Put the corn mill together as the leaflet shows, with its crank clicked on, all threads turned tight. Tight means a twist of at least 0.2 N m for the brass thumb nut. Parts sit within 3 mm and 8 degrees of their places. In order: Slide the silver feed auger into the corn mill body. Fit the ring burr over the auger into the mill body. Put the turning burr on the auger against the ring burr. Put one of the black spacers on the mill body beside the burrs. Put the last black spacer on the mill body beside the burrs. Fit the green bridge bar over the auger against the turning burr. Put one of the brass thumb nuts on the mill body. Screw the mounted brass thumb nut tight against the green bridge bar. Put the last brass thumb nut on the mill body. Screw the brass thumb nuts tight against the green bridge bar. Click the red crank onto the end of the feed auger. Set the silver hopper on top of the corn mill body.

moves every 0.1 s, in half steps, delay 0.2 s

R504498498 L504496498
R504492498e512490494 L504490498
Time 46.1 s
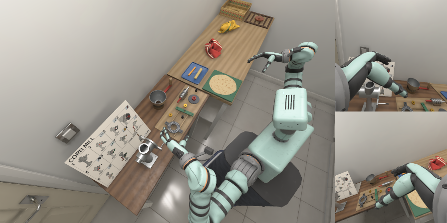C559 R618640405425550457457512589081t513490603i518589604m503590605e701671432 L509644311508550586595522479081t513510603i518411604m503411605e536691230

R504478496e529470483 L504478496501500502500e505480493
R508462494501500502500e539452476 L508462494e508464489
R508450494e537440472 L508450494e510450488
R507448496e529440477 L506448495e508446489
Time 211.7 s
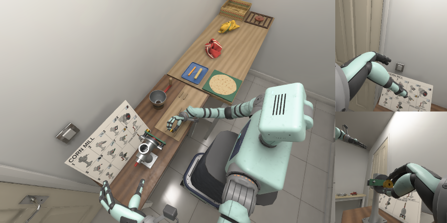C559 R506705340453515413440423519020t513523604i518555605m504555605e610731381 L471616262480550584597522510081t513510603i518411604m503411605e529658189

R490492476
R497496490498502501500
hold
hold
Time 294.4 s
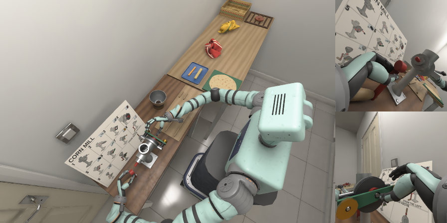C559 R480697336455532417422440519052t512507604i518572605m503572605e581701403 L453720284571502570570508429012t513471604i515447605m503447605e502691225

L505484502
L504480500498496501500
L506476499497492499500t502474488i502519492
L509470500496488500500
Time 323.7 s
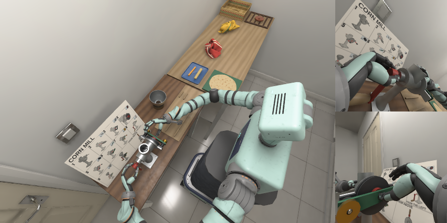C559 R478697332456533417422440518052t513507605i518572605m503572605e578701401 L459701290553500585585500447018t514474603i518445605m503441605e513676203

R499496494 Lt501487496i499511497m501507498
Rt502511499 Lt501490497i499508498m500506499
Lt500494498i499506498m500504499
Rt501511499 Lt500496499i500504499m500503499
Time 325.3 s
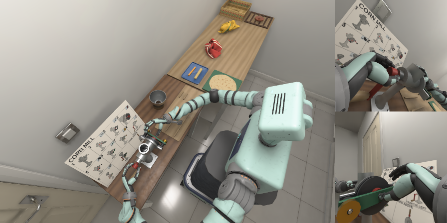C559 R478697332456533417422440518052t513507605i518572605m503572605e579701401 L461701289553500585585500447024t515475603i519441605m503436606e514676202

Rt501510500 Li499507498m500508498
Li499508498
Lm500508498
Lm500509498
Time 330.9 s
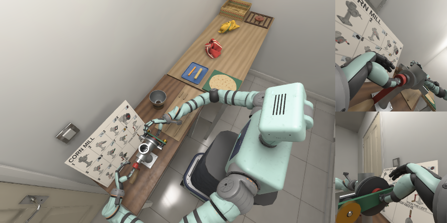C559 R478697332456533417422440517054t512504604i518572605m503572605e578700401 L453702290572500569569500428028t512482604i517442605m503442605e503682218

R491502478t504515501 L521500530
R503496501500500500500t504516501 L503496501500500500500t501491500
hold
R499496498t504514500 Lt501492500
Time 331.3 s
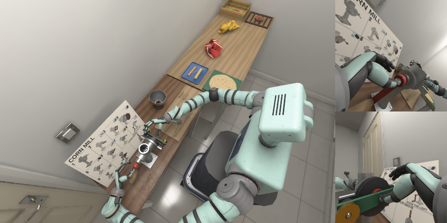C559 R477697332457534416421441516056t511503604i518572605m503572605e577698402 L454702291573500568568500427029t512484604i517442605m503442605e502682218

L507498505t501494500
hold
Rt503511499
Lt501496500
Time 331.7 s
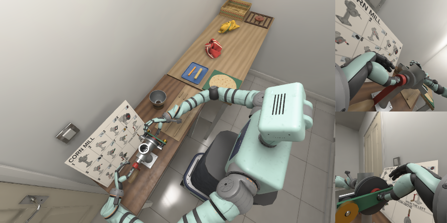C559 R478697333458535416420441515050t513508605i518572605m503572605e577697403 L453702290573500568568500427024t512478605i517442605m503442605e502682219

R498498492 L507498505
R499498489495504504500t503510499 L506500504t501497499
R499500489495506504500 L505500502500496500500
R498500487495506504500 L504502500
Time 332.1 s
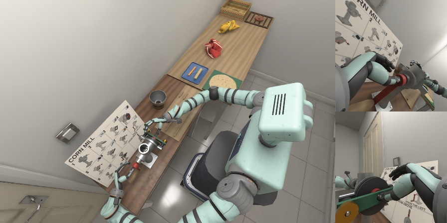C559 R478697333458535416421441515051t513508605i518572605m503572605e577697403 L453702290573500568568500427023t513478605i517442605m503442605e502682218

R497500486495506504500t503509500 L504502498501496502500
R497500484497504504500 Lt500498500
Rt503508500 Lt499499500
Rt503507500
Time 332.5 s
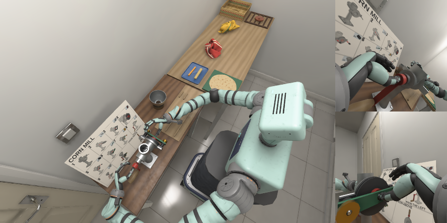C559 R478697333455532417422440519050t513509604i518572605m503572605e579701401 L453702290572500569569500428023t514477604i517442605m503442605e503682218

Lt498499500
R497500488t503506500 Lt498500500
R503500496 L501500497
R509500505t503505500 L500500496t497500500
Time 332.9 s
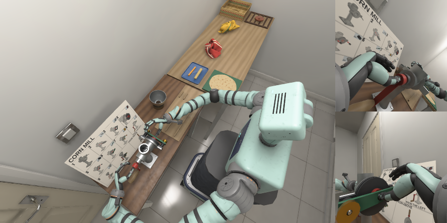C559 R478697333455532417422440518050t513509604i518572605m503572605e579701401 L453702290572500570570500428023t514478604i517442605m503442605e503682218

R513498514 L502498495t499501500
R514496515t501501500 L503496496
R511496513t499496500
Rt498494500 Lt501501500
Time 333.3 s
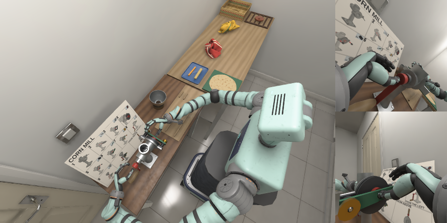C559 R479697334454532417423440519045t515513604i518572605m503572605e581703402 L452703288571500570570500429023t512478604i517442605m503442605e503682217

Rt498494500
Rt498496500
hold
hold
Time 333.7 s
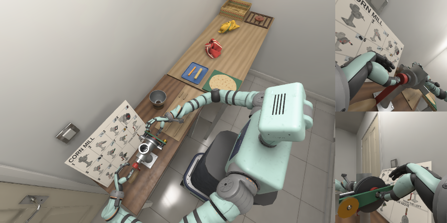C559 R480697336454531417423439520050t514509604i518572605m503572605e582703403 L453703289571500570570501429024t513479604i517442605m503442605e503682217

hold
R502496499
hold
hold
hold
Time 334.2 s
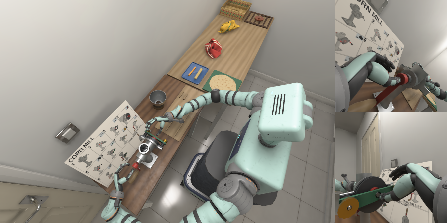C559 R480697335454531417423439520052t513507604i518572605m503572605e582703402 L453703289571500570570501429025t513479604i517442605m503442605e503682217

R509498509t500505500i500494500m500495500 L501496493498500501500t500505500i500495500m500495500
R516496519 L498492481496500502500t500511500i500489500m500489500
R525494537507502501500t500505500i500494500m500495500 L498482459490500503500t500515500i500486500m500486500
R532492558513506500500t500504500i500496500m500495500 L502474437480500505500
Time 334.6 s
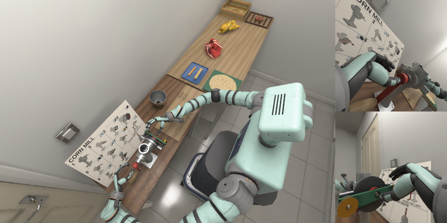C559 R481697336454532417423439520048t513509605i518569605m503569605e582703403 L452703287571501570570500429029t513481605i517440605m503440605e503682217

R545490578521508498500t500505500i500497500m500498500 L518464413472498511500
R554486594530510497500t501521496i500487498m500493498 L532456397470494517500
R557484603534514497500t500501500i500499500m500499500 L542456399475490521500t500501500
R555486609538516497500t500497500 L547464413482488522500
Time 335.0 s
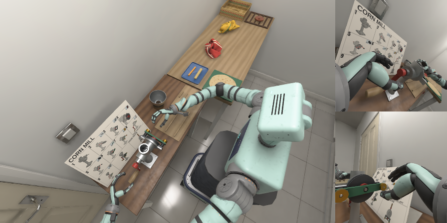C559 R488697351450542424423438516037t513515605i518563605m503565605e590699413 L453698271570516570572493430054t513494605i517428605m503428605e506672209

R550492611543516492500i500506501 L542476440492490520500
R544500612545518487500 L529486464498492514500
R533512613545520483500 L514494482
R526522612546520480500
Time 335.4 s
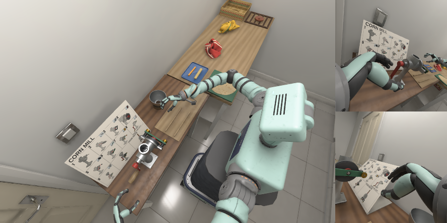C559 R499695375445564447422438506034t513516604i518563605m503563605e606684427 L462692255559534573578497438055t513495605i517428605m503427605e518651198

R519530607547520477500 L502498499500500500500
R512532597545520478500
R506534577536518482500e494470501
R502534555524512486500
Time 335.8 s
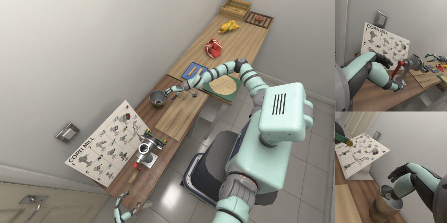C559 R504702400451585481414450499036t513515604i518563605m503563605e614666433 L462692254558535574579498439055t513495605i517428605m503427605e520647197

R497528530514506491500
R495520513507504496500
R499510503
L504496500
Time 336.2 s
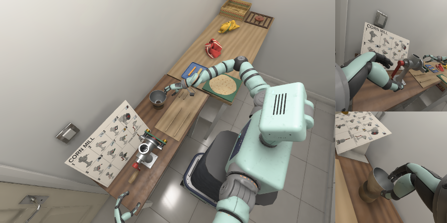C559 R504710411458591499409458499036t513515604i518563605m503563605e613663433 L462692254558535574579498439055t513495605i517428605m503427605e520647197

hold
hold
R491516500t500503500i500498500m500497500
R482536500t500505500i500495500m500495500
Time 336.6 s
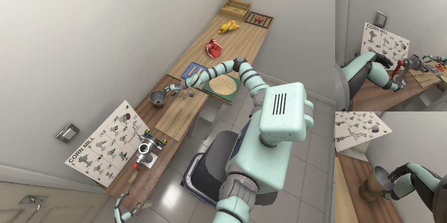C559 R503711411458591500409458499036t513515604i518563605m503563605e612664433 L462692253558535574579498439055t513495605i517428605m503427605e520647197

R482540500m500495500
R484534499t500504500i500495500m500495500
R491520500t500504500i500495500m500495500
R500508500m500495500
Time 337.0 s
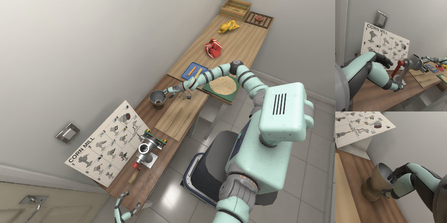C559 R500718411458591500409458499027t513519604i518559605m503559605e609669432 L462692254558535574579498439055t513495605i517428605m503427605e520647197

Rt500503500i500495500m500495500
Rt500504500i500495500m500495500
Ri500495500m500495500
Rt500504500i500495500m500495500
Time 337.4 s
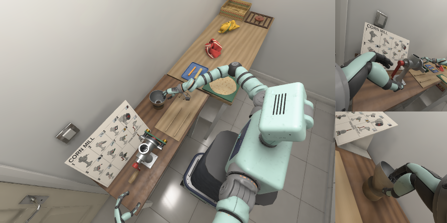C559 R499720411458591500409458499018t513523604i518554605m504553605e607672431 L462692253558535574579498439055t513495605i517428605m503427605e520647197

Rt500504500i500495500m500495500
Rt500504500i500495500m500495500
Rt499504500i500495500m500495500
Rt499504500i500495500m500497500
